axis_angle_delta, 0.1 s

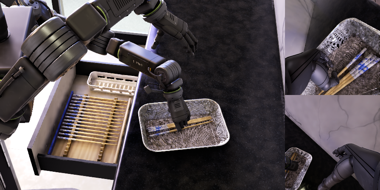R 509 -35 659, -1 0 -100, 98 -17 -1, 81, tips 13 -10 103, 18 89 104, 3 90 105, -11 90 102, -24 88 86. L 558 59 236, 13 16 -98, -25 96 13, 5, tips 14 -27 90, 15 -52 92, 5 -36 62, -8 -34 55, -18 -33 50. Base. Camera 371 -892 1362, 5 70 -71, 100 -6 1

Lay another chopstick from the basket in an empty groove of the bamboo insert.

right position: 0.0 0.0 0.0
left position: 0.3 0.0 -1.5; rotation: 0.19 -0.97 0.14 0.6; gripper: 0.4; thumb: 0.0 0.0 0.0; index: 0.0 0.1 0.0; middle: 0.0 0.0 0.0; little: 0.1 0.0 -0.1
base: 0.0 0.0 0.0
